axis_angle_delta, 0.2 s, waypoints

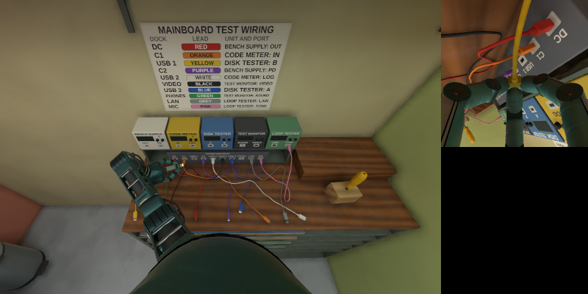R 550 198 94, 61 -61 -50, 58 -9 81, 5, tips 0 -15 152, 14 8 152, -2 1 146. Base. Head 0 50. Camera 107 0 763, 64 0 -77, 0 -100 0

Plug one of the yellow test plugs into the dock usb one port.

position: 1.4 -2.0 -0.3; rotation: -0.43 0.15 0.89 17.7; gripper: 0.0; thumb: 0.0 0.9 -0.4; index: -1.3 -0.7 -0.7; middle: 0.0 0.0 0.0
base: 0.0 0.0 0.0
head: 0.0 -0.1
